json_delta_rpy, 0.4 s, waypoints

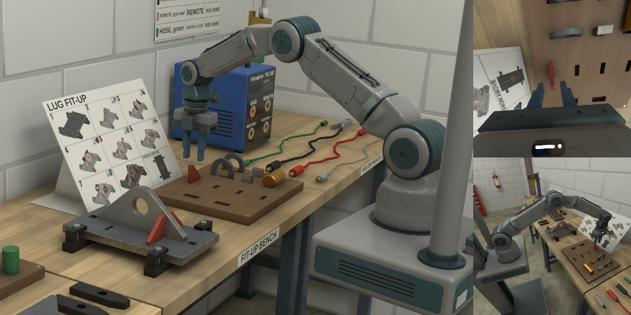R 716 -82 921, -1 0 -100, -99 -15 1, 32. Base. Camera -546 1505 1524, 55 -78 -29, -80 -59 6

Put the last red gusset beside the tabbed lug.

{"arm": {"position": {"x": -0.7, "y": 1.5, "z": -46.7}, "rotation": {"roll": -0.1, "pitch": -0.2, "yaw": -0.2}, "grip": 0.28}}
